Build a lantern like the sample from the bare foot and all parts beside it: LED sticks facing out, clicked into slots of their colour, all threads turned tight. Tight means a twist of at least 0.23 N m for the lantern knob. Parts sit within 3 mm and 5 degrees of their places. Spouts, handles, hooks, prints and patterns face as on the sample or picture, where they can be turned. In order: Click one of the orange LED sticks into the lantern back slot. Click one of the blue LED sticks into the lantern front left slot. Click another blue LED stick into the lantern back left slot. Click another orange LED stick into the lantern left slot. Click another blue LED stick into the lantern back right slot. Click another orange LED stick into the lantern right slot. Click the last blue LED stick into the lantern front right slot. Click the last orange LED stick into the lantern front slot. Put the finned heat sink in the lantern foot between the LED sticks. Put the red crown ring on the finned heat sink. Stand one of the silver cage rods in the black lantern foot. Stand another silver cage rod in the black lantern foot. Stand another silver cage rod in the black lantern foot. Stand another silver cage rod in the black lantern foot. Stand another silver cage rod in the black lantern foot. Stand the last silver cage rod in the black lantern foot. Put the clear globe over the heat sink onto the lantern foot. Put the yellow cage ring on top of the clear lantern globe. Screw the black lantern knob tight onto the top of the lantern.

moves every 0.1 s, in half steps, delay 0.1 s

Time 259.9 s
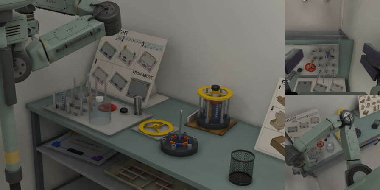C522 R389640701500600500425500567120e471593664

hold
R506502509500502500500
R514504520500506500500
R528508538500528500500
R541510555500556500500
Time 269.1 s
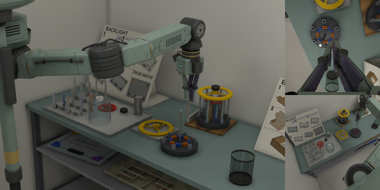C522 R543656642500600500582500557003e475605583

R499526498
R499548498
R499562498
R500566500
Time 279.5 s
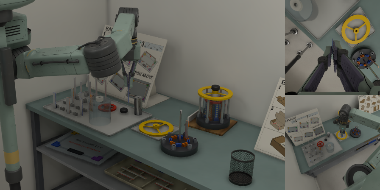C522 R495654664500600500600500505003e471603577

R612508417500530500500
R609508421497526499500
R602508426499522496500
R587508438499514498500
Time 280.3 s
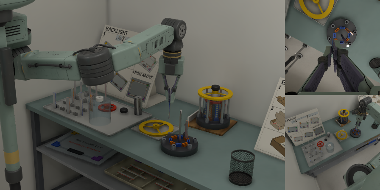C522 R528657638500600500599500483003e468606572

hold
R501500502
hold
R500502500
R499512503
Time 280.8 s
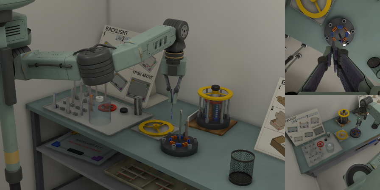C522 R529657638500600500599500483003e469606572

R499524503
R499544503
R500558500
R500564500
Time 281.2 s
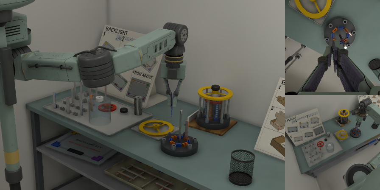C522 R529663639500600499599500483003e469610571

R500558500
R500546500
R500532500
R499524498
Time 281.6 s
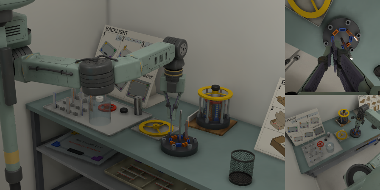C522 R529674639500600500599500483003e469615571

R500520500
R500518500
R500518500
R500520500
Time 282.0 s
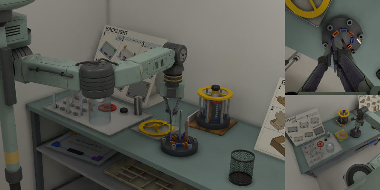C522 R529678639500600499599500483003e469616571

R500522500
hold
hold
R500510500
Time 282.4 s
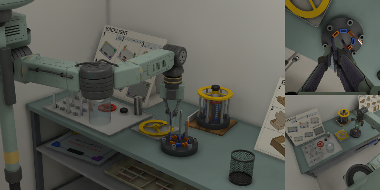C522 R529679639500600500599500483003e469617571

R500504500
R500500500
R500494500
hold
hold
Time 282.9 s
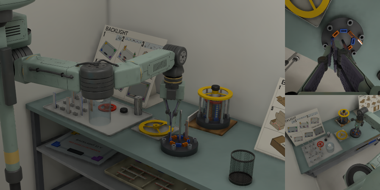C522 R529679639500600500599500483003e469617571

R500500500
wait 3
R500500500500500500510
R500500500500500500503
R500494500
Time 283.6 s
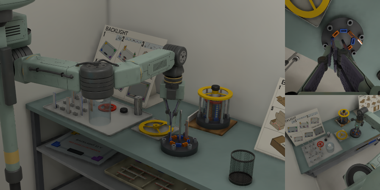C522 R529679639500600500599500483008e469617571

R500478500
R491458506
R474438517
R449436535500494500500
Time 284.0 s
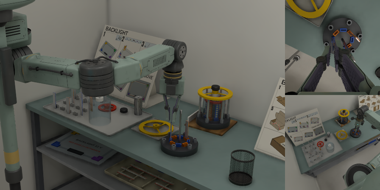C522 R526671640500600500599500483008e469613571

R417458556500484500500
R395486571501476502500
R387502579501470502500
R384504582501466502500
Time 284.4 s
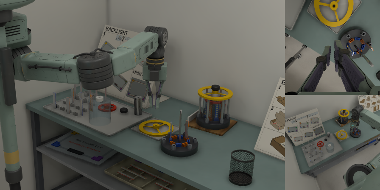C522 R504666655501600500600499501008e469609571

R382506583501464502500
R381506581501462502505
R383506580501462502500e531506552
R385504580501464502500
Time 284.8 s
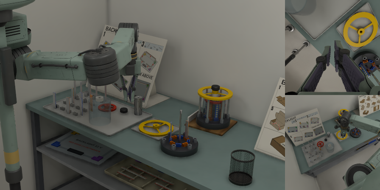C522 R484667669501600500597499523012e474608580

R384504582501464502500
R384504582501464502500
R383506580501464502500
R383506580501464502500
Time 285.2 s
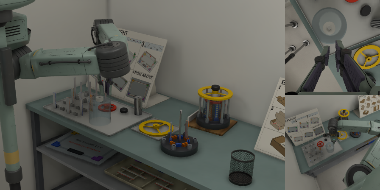C522 R460668686500600500588500547013e481607598

R383506580500464500500
R383504580500464500500
R383504580501464502500
R389504578501466502500
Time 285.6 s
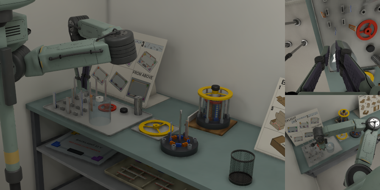C522 R436669702501600499573500568013e484605627

R392504575503470501500e481506637
R399504570503476501500
R418502558501486502500
R435502547501492502500
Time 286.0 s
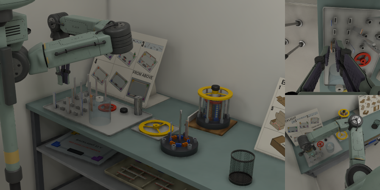C522 R415669716500600499560500580013e479605653

R456502530
R475502518
R490500508
hold
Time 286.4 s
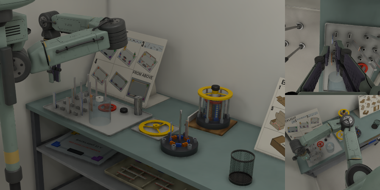C522 R409670721500600500559500581013e476605661

hold
R500500500
R500504500500502500500
R500516500500506500500
R500530500500508500500
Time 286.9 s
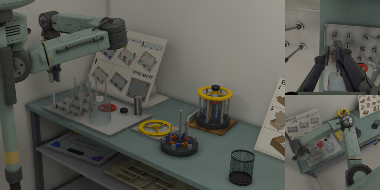C522 R409670721500600500560500580013e476606661

R500546500
R499554498
R499552498
R500538500
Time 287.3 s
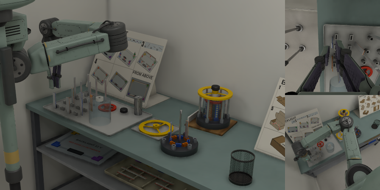C522 R409680721500600499562500578013e476610662

R500524500
R500514500
R500508500
hold
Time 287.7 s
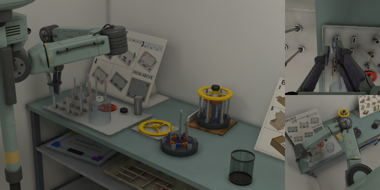C522 R409685721500600500562500578013e476612662

hold
R500498500502500499487
hold
R500500500500500500500
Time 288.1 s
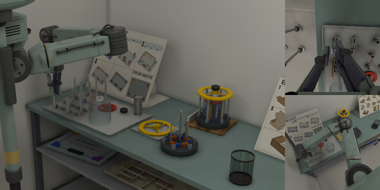C522 R409684721500600500562499578005e476612662

hold
hold
hold
hold
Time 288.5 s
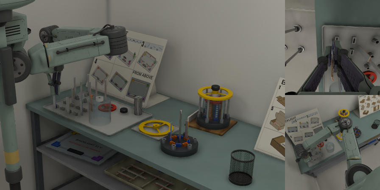C522 R409684721500600500562500578003e476612662

hold
R500488500
R500470500
R500440500
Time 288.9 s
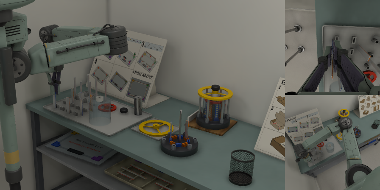C522 R409682721500600500562500578003e476611661

R504414499
R527400492
R554400485500496500500e515464445
R589432476498492501500
